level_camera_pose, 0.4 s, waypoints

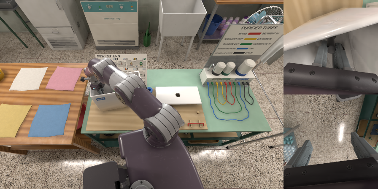R 418 545 -281, 0 100 0, -24 0 97, 94. L -298 835 516, 1 100 0, 30 -1 96, 21. Base. Head 76 60. Camera 1032, 0 86 50, 100 0 0
R605636180500600500476500597094 L426709379501600500530499596021 B500500500 E500500

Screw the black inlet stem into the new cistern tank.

R604636180500600500476500597094 L425709379500600501547499588036
